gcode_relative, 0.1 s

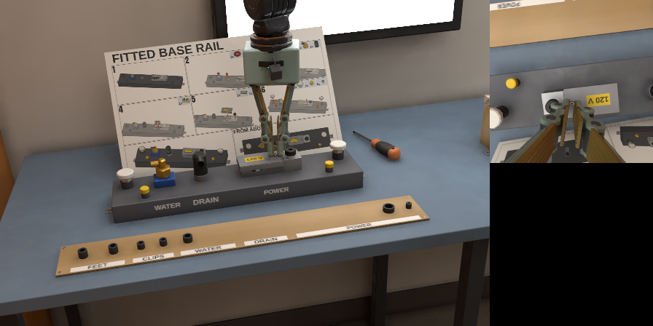R 362 -823 100, 1 -1 -100, 97 -25 1, 9. Base. Camera 604 395 677, -12 -89 -45, -98 17 -6

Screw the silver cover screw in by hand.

G91 G1 X0.0 Y0.0 Z0.0 A0.1 B0.3 C-0.6 S22.2
